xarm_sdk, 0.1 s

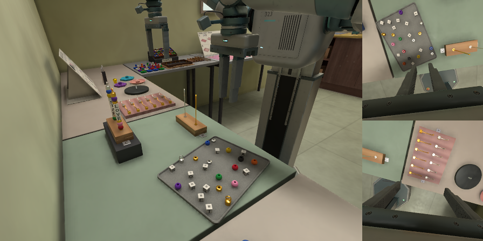R 459 -422 254, 0 0 -100, 0 -100 0, 128. L 547 86 200, 0 0 -100, -17 -99 0, 34. Base. Camera 970 408 400, -53 -70 -47, -78 62 -4
right.set_servo_cartesian([458.9, -421.6, 254.5, -179.9, 0.0, -0.1])
right.set_gripper_position(850)
left.set_servo_cartesian([546.6, 85.6, 200.0, 179.9, 0.1, -9.5])
left.set_gripper_position(227)
base.move(0.0, 0.0, 0.0)

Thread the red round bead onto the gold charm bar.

right.set_servo_cartesian([459.0, -421.7, 254.4, -179.8, 0.1, -0.1])
left.set_servo_cartesian([568.6, 123.5, 150.2, 180.0, 0.2, -21.5])
left.set_gripper_position(176)
base.move(0.0, -0.1, 0.0)
